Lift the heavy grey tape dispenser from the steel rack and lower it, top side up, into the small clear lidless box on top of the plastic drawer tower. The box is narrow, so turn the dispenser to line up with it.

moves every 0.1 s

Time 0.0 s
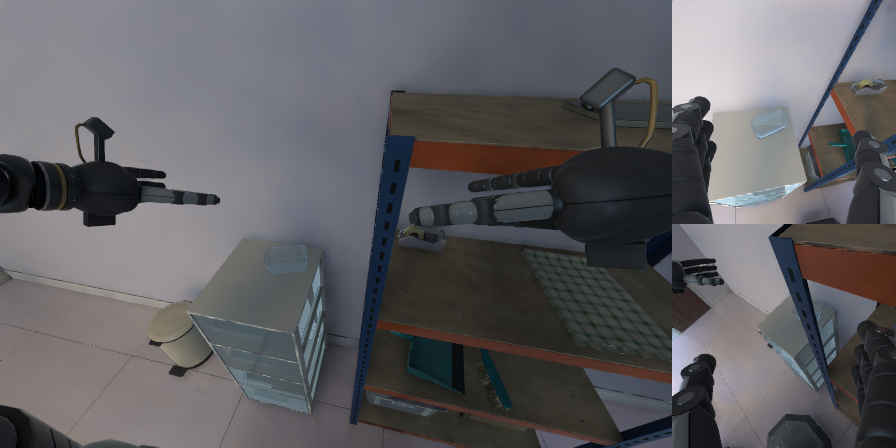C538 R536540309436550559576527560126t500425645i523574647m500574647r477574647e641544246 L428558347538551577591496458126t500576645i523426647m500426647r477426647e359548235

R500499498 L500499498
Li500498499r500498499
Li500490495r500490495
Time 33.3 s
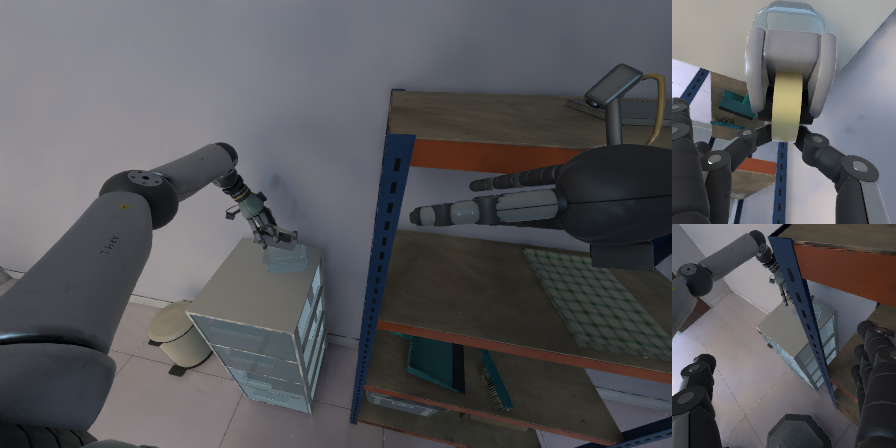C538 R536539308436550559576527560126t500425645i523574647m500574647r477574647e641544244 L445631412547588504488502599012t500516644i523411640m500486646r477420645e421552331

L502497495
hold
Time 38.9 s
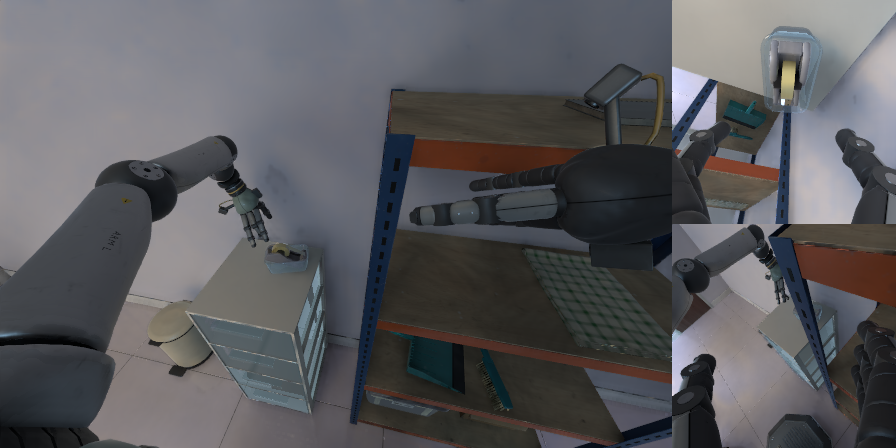C538 R536539308436550559576527560126t500425645i523574647m500574647r477574647e641544245 L440627411540591501490503599099t500559645i523398629m500442646r477397629e422548331

done
